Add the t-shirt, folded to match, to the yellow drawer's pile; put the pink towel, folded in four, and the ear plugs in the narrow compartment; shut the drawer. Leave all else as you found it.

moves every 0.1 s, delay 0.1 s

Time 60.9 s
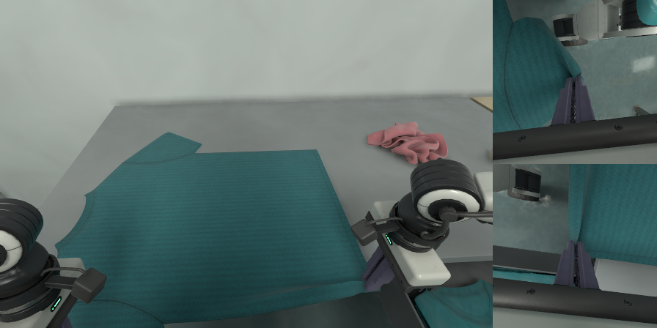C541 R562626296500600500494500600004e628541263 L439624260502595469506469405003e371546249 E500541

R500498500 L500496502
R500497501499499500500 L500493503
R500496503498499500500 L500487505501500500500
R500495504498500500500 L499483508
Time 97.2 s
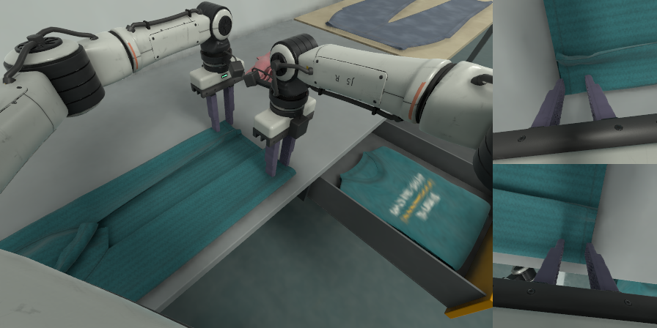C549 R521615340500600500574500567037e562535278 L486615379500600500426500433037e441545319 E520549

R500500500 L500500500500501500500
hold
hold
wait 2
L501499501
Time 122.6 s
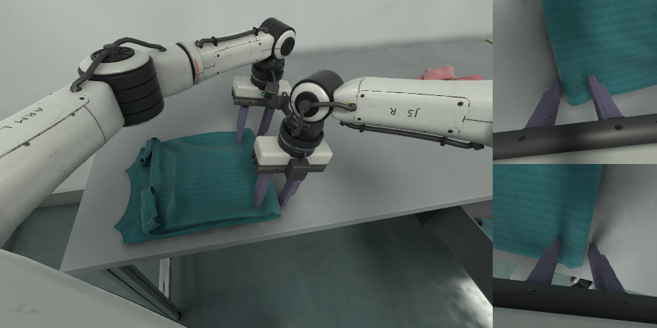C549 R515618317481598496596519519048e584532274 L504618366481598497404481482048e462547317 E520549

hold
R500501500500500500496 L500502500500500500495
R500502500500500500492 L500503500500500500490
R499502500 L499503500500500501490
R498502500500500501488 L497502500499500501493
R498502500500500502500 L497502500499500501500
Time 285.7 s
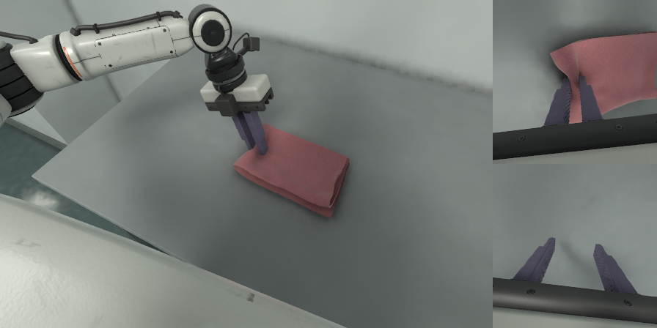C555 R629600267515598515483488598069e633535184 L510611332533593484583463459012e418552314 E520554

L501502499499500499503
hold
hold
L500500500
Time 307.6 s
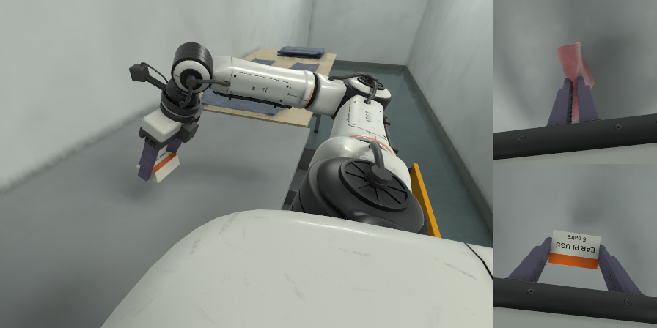C536 R448588356454587519536499593078e550546354 L412557247487599505536500593010e421512171 E426536

R481498460499494500500
R483499465500495500500
R487499474500496500500
R491499481499496500500
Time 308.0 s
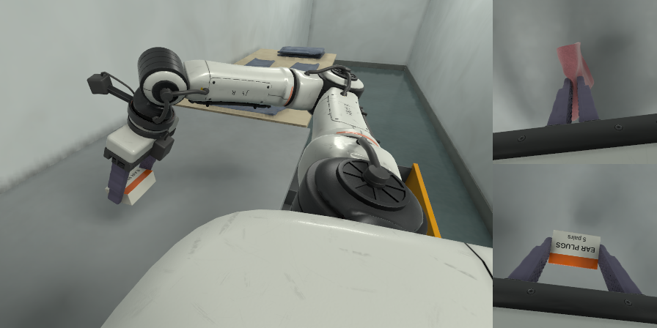C536 R440587339452587515529499596078e539543357 L412557247487599505536500593010e421512171 E426536

R495500489
R498500495500499501500
hold
hold
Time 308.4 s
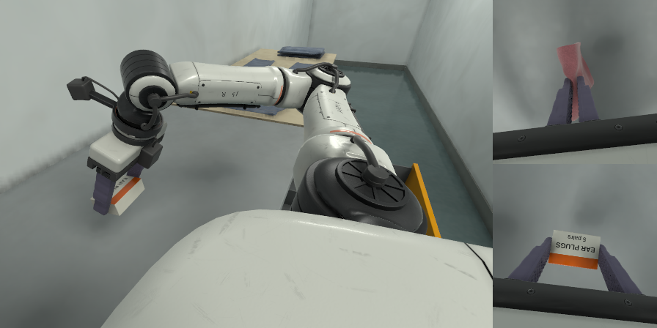C536 R438587335451586513526500597078e537543357 L412557247487599505536500593010e421512171 E426536

hold
E505500
E524503
E552507
E585512
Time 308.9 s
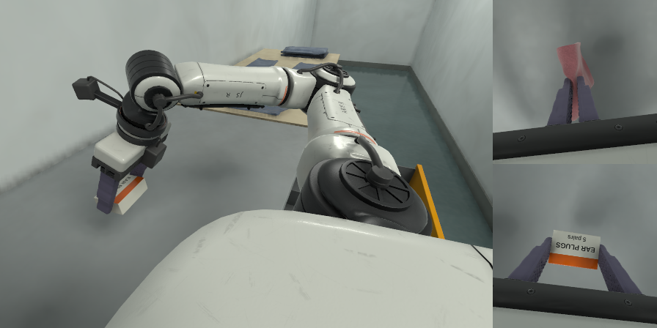C536 R444587338452586516531500595078e544543355 L414557251487599506541500591010e419512175 E429536

E614516
E636519
E648520
E650521
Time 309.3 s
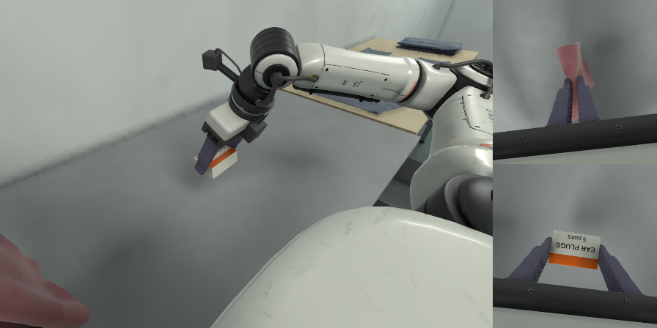C540 R505585353465586536573500569078e602541320 L437555291491599511579500561010e406510222 E457540

E641519
E622517
E594513
E560508
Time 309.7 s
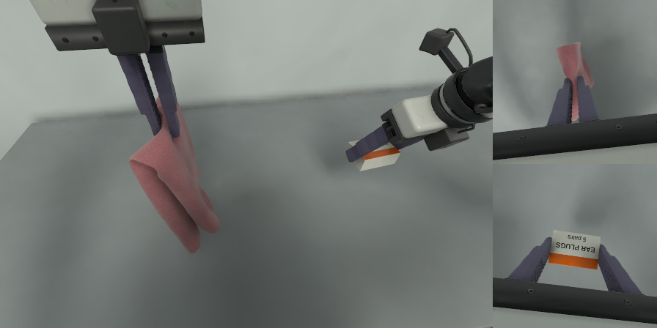C545 R577583330492586550599500516078e638539248 L486553317499599514600500506010e421508277 E491545

hold
hold
hold
hold
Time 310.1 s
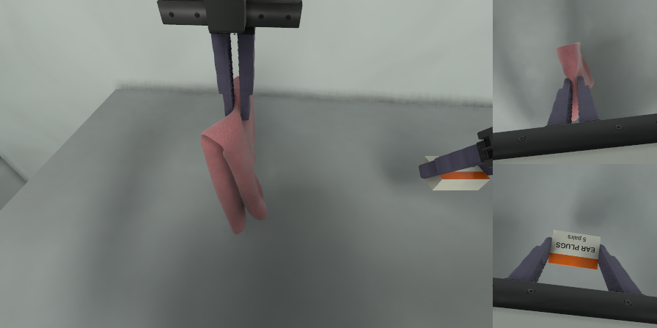C546 R592582318499586550600500501078e640538228 L500553318501599514600500491010e430507289 E500546

hold
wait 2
B496500494
B487500479
B476501461
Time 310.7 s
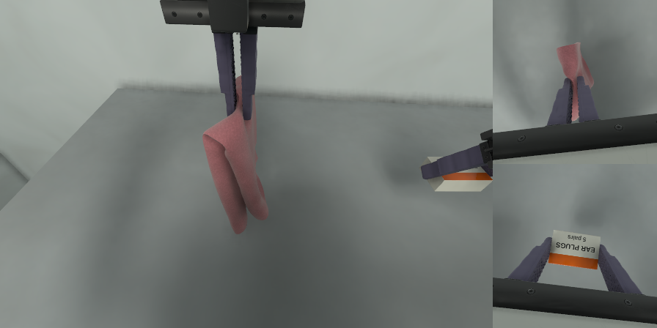C546 R592582317500587550600500501078e641538224 L500553318502599514600500491010e431507289 E500546

B467502447
R501499498 L501499498501501500500 B462502440
B462502439
B466502445
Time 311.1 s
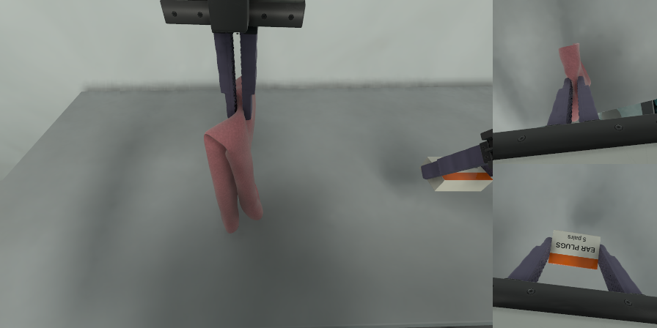C546 R592582317500586550600500501078e641538222 L500553318501599514600500490010e432507289 E500546

L500500501 B474501457
B485500475
R499501502 L499500502 B493500492
L498501502 B489500500
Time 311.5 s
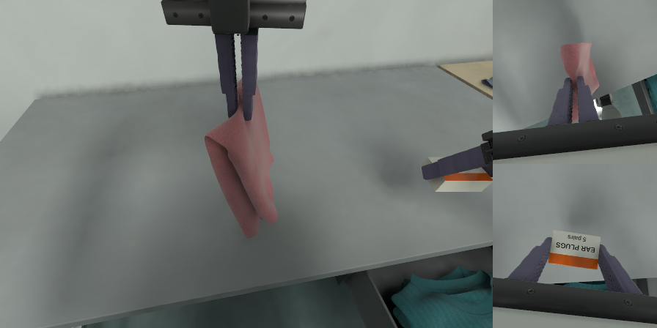C546 R592582317499586551600500501078e640539227 L500553319501599515600500490009e430507290 E500546

R499500501 B476500501
B460500500
B448500499
B443500499
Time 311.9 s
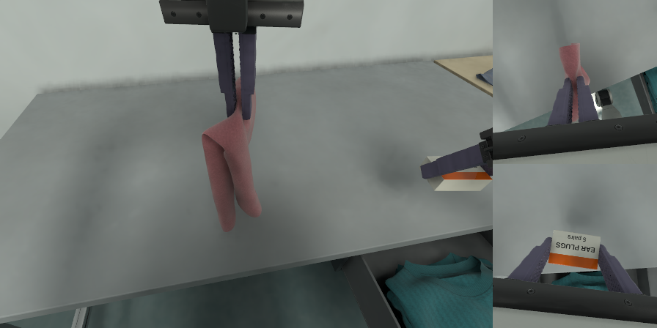C546 R592582318500587550600500501078e640538224 L500553318502599514600500490009e430507286 E500546

B443500499
B448500500
B456500500
B469500500
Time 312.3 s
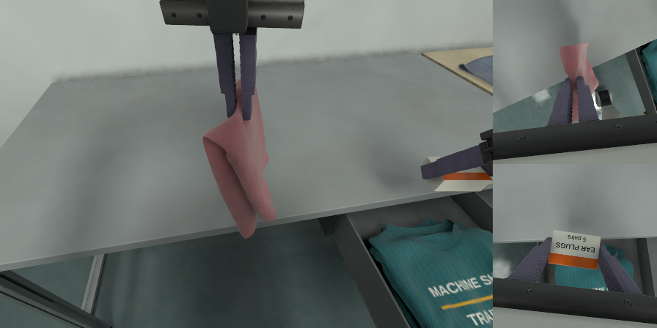C546 R592582318500586551600500501078e640538226 L500553319502599515600500490009e429507288 E500546

B485500499
R500501502499500500500 B496500501
B498500506
B495500513
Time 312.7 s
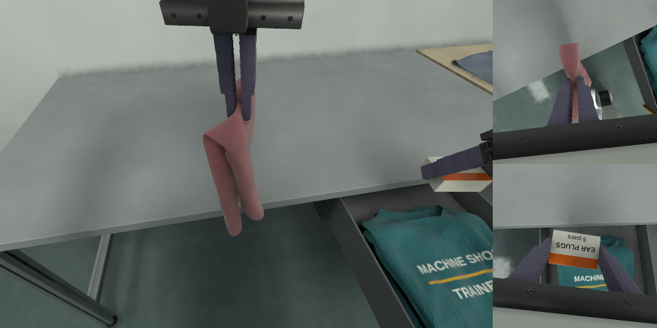C546 R592582318499587550600500501078e640538228 L500553318502599515600500490009e429507289 E500546

B490500519
L500499499 B486500525
R499500500 B482500530
L499499500 B479499536
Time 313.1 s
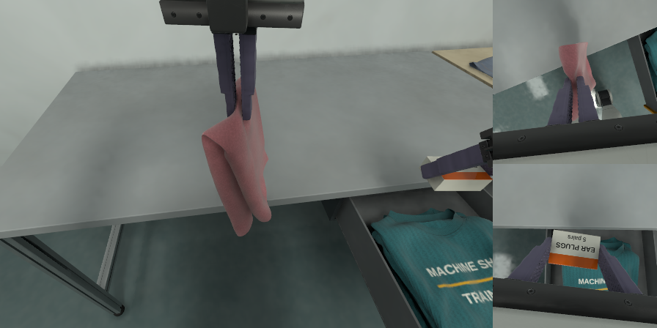C546 R592582318500587550600500501078e640538228 L500553318502599514599500490009e428507287 E500546

B477499542
R500500500 L499500499500499500500 B474499547
B471499552
B469498557
